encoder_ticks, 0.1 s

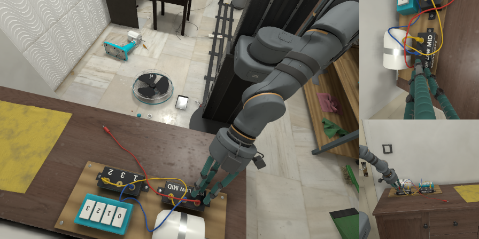R joints -72 109 48 85 38 16 -34, 624 -171 81, 57 -22 -79, -62 -74 -24, 28. Torso joints 707. Camera 709 -266 594, -52 -3 -85, -20 98 9
1225,3285,2599,3010,2476,2234,1663,28,707

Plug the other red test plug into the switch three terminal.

1304,3249,2523,3064,2376,2317,1666,29,707
